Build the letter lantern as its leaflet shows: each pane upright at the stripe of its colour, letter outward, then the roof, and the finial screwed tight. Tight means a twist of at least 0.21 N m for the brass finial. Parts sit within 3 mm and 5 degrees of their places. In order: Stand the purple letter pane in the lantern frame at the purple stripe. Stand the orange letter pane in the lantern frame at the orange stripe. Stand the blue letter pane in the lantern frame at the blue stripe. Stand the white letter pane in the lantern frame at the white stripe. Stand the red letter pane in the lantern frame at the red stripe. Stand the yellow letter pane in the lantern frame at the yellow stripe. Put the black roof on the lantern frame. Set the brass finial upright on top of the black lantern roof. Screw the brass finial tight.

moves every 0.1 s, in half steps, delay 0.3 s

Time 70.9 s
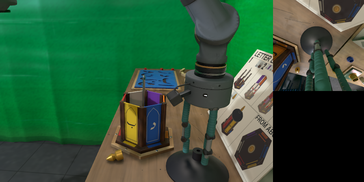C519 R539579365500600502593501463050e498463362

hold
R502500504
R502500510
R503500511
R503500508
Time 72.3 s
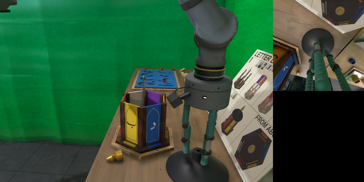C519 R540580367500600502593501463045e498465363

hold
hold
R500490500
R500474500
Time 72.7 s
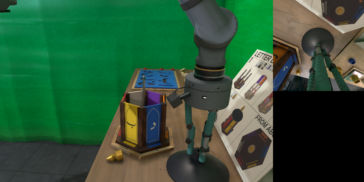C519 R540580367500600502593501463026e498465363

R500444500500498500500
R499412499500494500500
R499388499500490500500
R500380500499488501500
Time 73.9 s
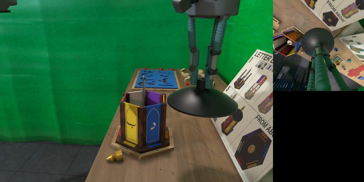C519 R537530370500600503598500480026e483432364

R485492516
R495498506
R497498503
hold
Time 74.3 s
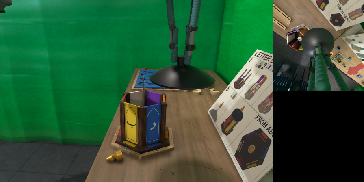C519 R527522380500600502599500484026e474426370

hold
hold
hold
hold
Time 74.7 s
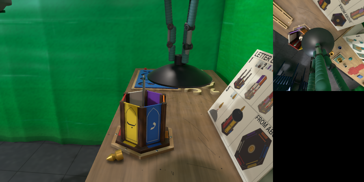C519 R526522381500600503599501484026e473425370

R491498510
R477500523
R463500539
R448500553
R443500559
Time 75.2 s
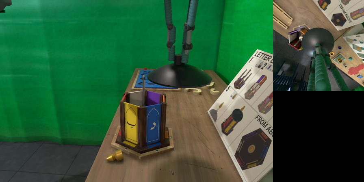C519 R526522382500600503599501484026e473425371

R443500559
R447500557
R452502551
R467510535
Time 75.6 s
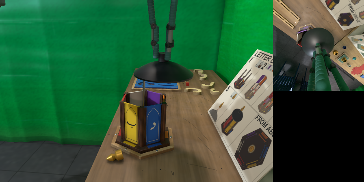C519 R515522393500600503599500484026e464423377

R481518518
R495520506
R500520500
R500526500
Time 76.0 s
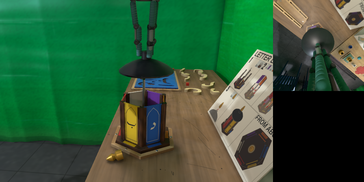C519 R505523403500600502599500484026e457422382

R497534500
R500548500
R500558500
R500552500
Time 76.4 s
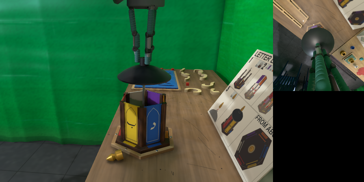C519 R505529404499600503599501484026e459424383

R500540500
R500526500
R500516500
hold
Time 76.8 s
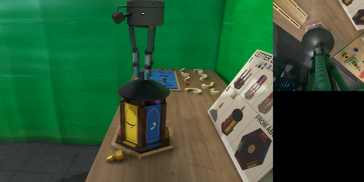C519 R505540404499600503599501484026e463429385

hold
R500502500500500500519
hold
hold
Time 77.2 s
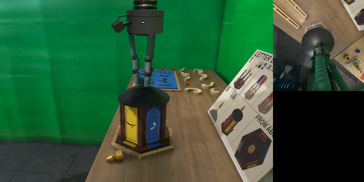C519 R505544404500600503599501484026e464432386

hold
hold
hold
R500496500
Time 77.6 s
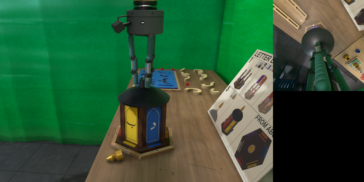C519 R505545404500600503599501484040e464432386

R500484500
R500468500500504500500
R497452497500526500500
R494444492500550497500
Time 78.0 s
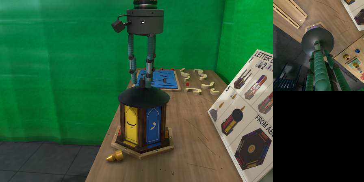C519 R505544404500600503599501484045e464432386

R482452476501570496500
R469468462504586496500
R463484454504592496500e443480474
R460492451504592496500
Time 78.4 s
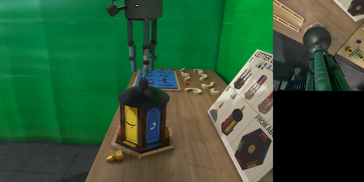C519 R504533403502600503591499459045e459426384

R459496450505594497500
R462496450505592497500
R463496451505586497500
R463496454504578498500
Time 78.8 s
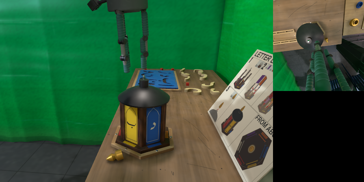C519 R495530392508600504543500410045e447420378

R463496457504558498500
R466498460503538500500
R473498468501518501500
R482498478
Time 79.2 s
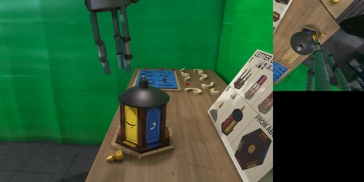C519 R487529382512599503482505402045e437416372

R491500489499500501500
R498500496
hold
hold
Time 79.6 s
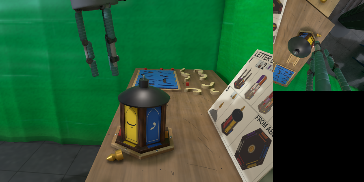C519 R482528375513599503470507405045e432414368

hold
R500506500e497508500
R500518500e497518500
R499528501e500530500
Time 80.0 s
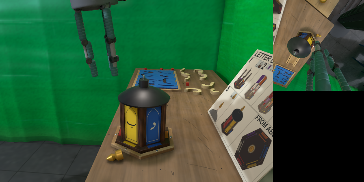C519 R482528375513599502470506405045e432414368

R499538501e500536500
R499548499e503542500
R500552500e506546500
R501542501e503540500
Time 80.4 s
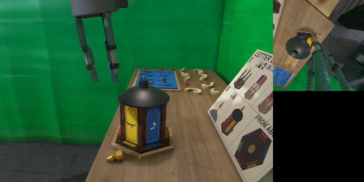C519 R482533375512599502470506405045e431417368

R500534500e500534500
R499532499e500532500
R500534500e500534500
R501534501e500534500
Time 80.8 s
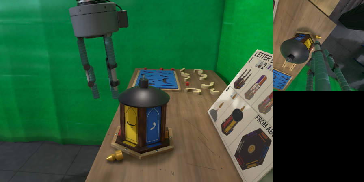C519 R482543375512599502470506405045e432427368

R500532500e500532500
R500528500e497530500
R500534500e499534501
R500540500e500540500
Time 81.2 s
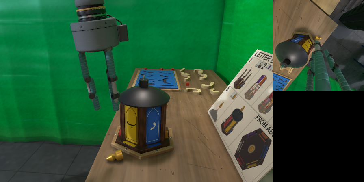C519 R482551375513599502470506405045e432434368

R500540500e499540499
R500534500e500536500
R500536500e500536500
R500536500e500536500
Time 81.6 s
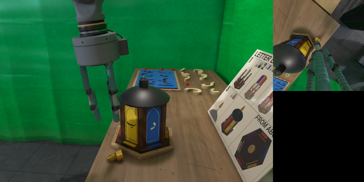C519 R482559375512599502470506405045e432442368

R500536500e500536500
R500536500e499536501
R500532500e494538500
R500524500e490532499
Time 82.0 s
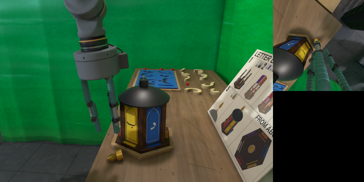C519 R482567375513599502470506405045e432450368

R500514500e496520499
hold
hold
hold
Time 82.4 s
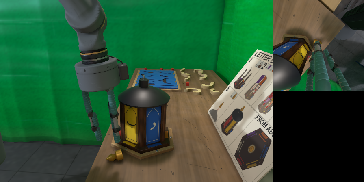C519 R482573375513599502470506405045e431458368

hold
hold
R500512497
R501526496500498500500
R501544496500496500500
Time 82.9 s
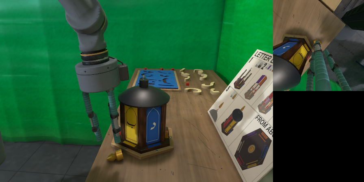C519 R482573375513599502470506405045e431459368

R501556496500494500500
R501552496
R500542497
R499528499
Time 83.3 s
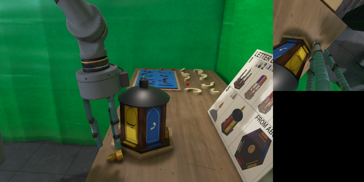C519 R482579375512599502471506404045e435461368

R500518500
R500508500
hold
hold
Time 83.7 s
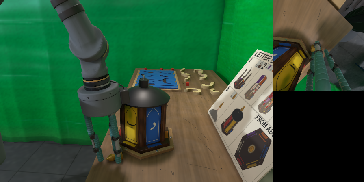C519 R482589374512599502473506404045e441466368

hold
R500500500500500500475
hold
hold
hold
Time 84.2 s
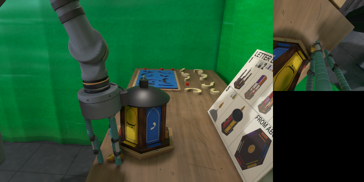C519 R482590374512599502473506404045e442467368

hold
hold
R500498500
R500484500
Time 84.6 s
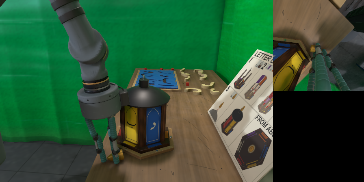C519 R482590374512599502473506404024e442467368

R500464500499498499500
R503436500490484491500
R504416498479468484500
R501414499465452479500
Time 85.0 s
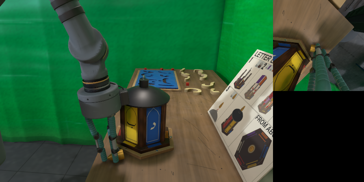C519 R482588374512599502473506404023e441466368

R504420501453440474500
R512422505442434475500
R516420509432434477500
R521418516425436482500
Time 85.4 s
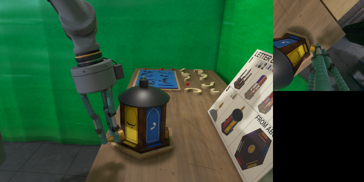C519 R482572374523597492496493400023e426458370

R521418521421440486500
R521420524417446494500
R520422526411452498500
R522424530407462503500
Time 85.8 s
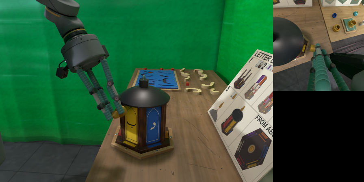C519 R485555375548581466537446424023e412456376

R523426537405470504500
R528438544403478507500
R533450553403486507500
R538466566410494505500e556592600
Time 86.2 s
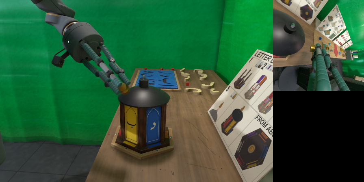C519 R489538380566550444554416489023e413461389

R540480573422500506500e556602590
R537494573449502503500
R535502566473500500500
R524512542
